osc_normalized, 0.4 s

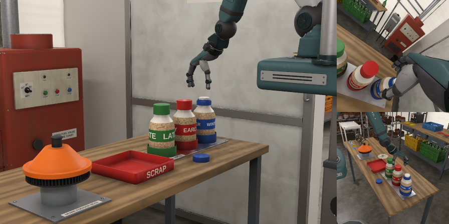R 518 -58 239, 1 -1 -100, 99 -15 1, 76, tips 15 1 124, 21 93 125, 4 92 125. Camera -489 1267 430, 65 -74 -17, -75 -66 0

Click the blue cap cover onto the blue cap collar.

[-0.317, 0.445, -0.154, 0.008, 0.005, 0.252, -0.59, 0.000, 0.000, 0.000, 0.000, 0.000, 0.000, 0.000, 0.000, 0.000]
